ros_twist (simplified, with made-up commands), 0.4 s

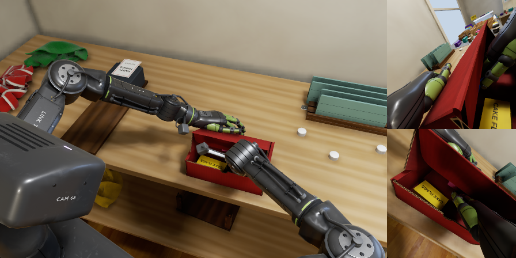R 506 -69 834, -18 1 -98, 95 25 -17, 31, tips 55 104 74, 27 144 96, 4 156 98, -17 142 101, -40 123 85. L 622 31 849, 11 -38 -92, -73 59 -33, 0, tips 54 -104 74, 20 -110 123, 4 -120 123, -14 -119 118, -34 -108 100. Base. Camera -11 -296 1618, 58 41 -71, 56 -83 -2

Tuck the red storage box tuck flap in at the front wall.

right_twist: {linear: {x: 0.001, y: 0.000, z: -0.001}, angular: {x: 0.00, y: 0.02, z: 0.00}}
right_gripper: {position: 0.026}
right_thumb: {thumb_x: 0.000, thumb_y: 0.000, thumb_z: 0.000}
right_index: {index_x: 0.000, index_y: 0.000, index_z: 0.000}
right_middle: {middle_x: 0.007, middle_y: -0.010, middle_z: 0.011}
right_ring: {ring_x: 0.000, ring_y: 0.000, ring_z: 0.000}
right_little: {little_x: 0.000, little_y: 0.000, little_z: 0.000}
left_twist: {linear: {x: 0.000, y: 0.000, z: 0.000}, angular: {x: 0.00, y: 0.00, z: 0.00}}
left_gripper: {position: 0.001}
left_thumb: {thumb_x: 0.000, thumb_y: 0.000, thumb_z: 0.000}
left_index: {index_x: 0.000, index_y: 0.008, index_z: 0.003}
left_middle: {middle_x: 0.000, middle_y: 0.000, middle_z: 0.000}
left_ring: {ring_x: 0.000, ring_y: 0.000, ring_z: 0.000}
left_little: {little_x: 0.000, little_y: 0.000, little_z: 0.000}
cmd_vel: {linear: {x: 0.000, y: 0.000}, angular: {z: 0.000}}
